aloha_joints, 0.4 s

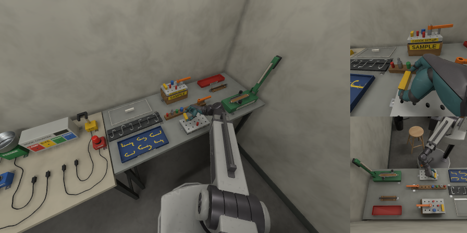R joints 13 79 28 57 -69 -30, 602 62 84, -19 68 -71, 96 26 0, 28, tips 15 12 123, 14 77 123, 7 33 70, -8 28 64, -17 31 57. Torso joints 590. Base. Camera 30 167 784, 63 -3 -78, -5 -100 0
[0.232, 1.382, 0.028, 0.999, -1.204, -0.522, 0.30, 0.015, 0.012, 0.123, 0.014, 0.077, 0.123, 0.007, 0.033, 0.070, -0.008, 0.028, 0.064, -0.017, 0.031, 0.057, 0.590, 0.000, 0.000, 0.000]

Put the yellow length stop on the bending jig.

[0.233, 1.362, 0.037, 0.998, -1.315, -0.617, 0.13, 0.017, 0.037, 0.117, 0.018, 0.049, 0.118, 0.007, 0.033, 0.070, -0.009, 0.029, 0.063, -0.016, 0.031, 0.057, 0.590, 0.000, 0.000, 0.000]
